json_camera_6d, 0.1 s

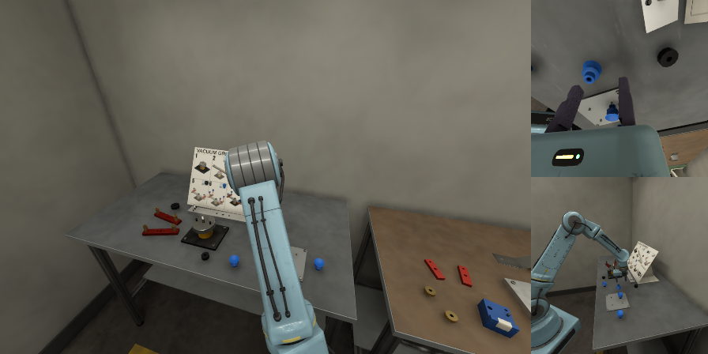R -19 195 843, -2 82 57, 40 -52 75, 55. Base. Camera 664, 0 -87 -50
{"arm": {"position": [-0.019, 0.195, 0.843], "rotation": [-0.915, -0.249, 0.319, 0.404, -0.517, 0.755], "gripper": 0.055}, "base": [0.000, 0.000, 0.000]}

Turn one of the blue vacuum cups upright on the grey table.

{"arm": {"position": [-0.024, 0.201, 0.835], "rotation": [-0.912, 0.011, 0.410, 0.347, -0.515, 0.784], "gripper": 0.055}, "base": [0.000, 0.000, 0.000]}
